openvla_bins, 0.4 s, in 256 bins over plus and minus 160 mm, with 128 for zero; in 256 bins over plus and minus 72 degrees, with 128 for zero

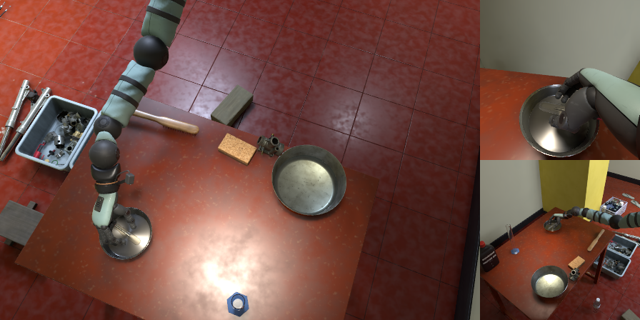R -324 209 1042, 41 68 61, -51 73 -47, 36, tips 15 20 124, 23 71 125, 5 72 125, -11 41 61, -27 38 56. Base. Camera 1087, 1 -39 -92

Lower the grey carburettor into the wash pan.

128 125 121 128 128 128 97 128 128 128 128 128 128 128 128 128 128 128 130 128 128 130 128 128 128
